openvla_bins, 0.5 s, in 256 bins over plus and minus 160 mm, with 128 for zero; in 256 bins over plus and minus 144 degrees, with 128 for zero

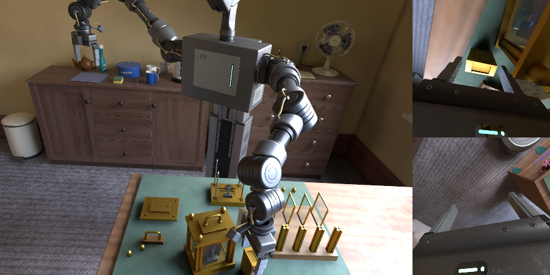R -543 -351 1251, -7 86 50, 87 30 -39, 110. L 129 336 774, -7 86 50, -28 -50 82, 80. Base. Camera 765, 7 -86 -50

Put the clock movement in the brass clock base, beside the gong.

128 128 128 128 128 128 255 128 128 129 128 128 128 115 128 128 128
